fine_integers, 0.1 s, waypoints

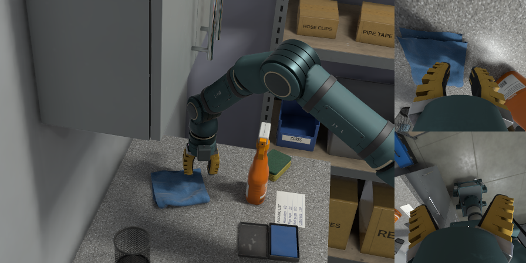R 459 75 248, 0 0 -100, 0 -100 0, 87. L 269 704 58, 0 0 -100, 39 -92 0, 38. Camera -905 384 1058, 78 22 -59, 31 -95 5
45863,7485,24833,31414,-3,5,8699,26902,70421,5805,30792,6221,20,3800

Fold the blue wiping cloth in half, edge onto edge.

45869,7491,24829,31415,-2,5,8699,26383,70185,5805,30391,7957,20,3601
